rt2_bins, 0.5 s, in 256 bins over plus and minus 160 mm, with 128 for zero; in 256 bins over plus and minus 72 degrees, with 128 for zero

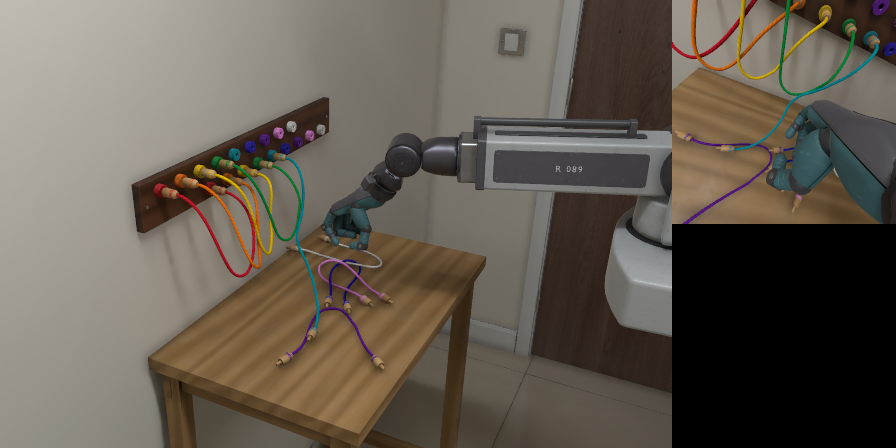R 633 140 158, -4 27 -96, 96 -27 -12, 12, tips 17 26 104, 17 70 106, 6 36 86, -8 32 78, -18 32 70. Base. Camera 149 1295 784, 36 -83 -42, -91 -40 1

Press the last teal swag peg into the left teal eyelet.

0 113 161 70 123 121 167 223 128 128 128 128 128 128 128 128 128 128 128 128 128 128 128 128 128 128
